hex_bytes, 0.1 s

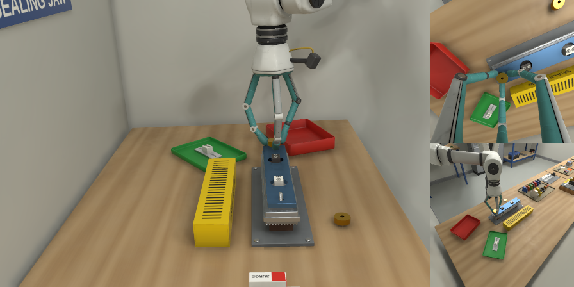R 99 349 891, 0 100 0, -84 0 -54, 22, tips 0 -17 199, 15 9 199, -15 9 199. Base. Camera 429, -2 36 93, 100 7 0

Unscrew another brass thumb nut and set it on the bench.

8008008007FF80152CF4E800800800800800800800800800800800800
